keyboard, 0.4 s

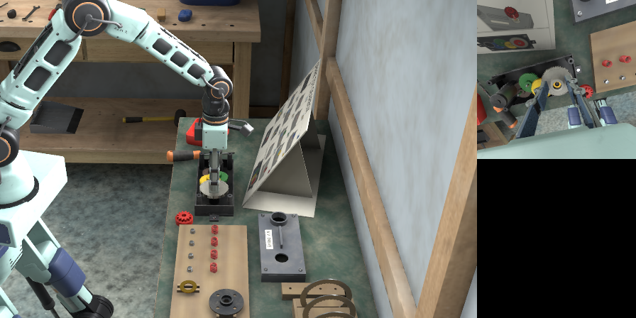R -38 971 1343, -1 100 0, 1 0 -100, 42. Base. Camera 1051, 1 56 83, 100 -3 0

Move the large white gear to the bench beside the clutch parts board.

> x39
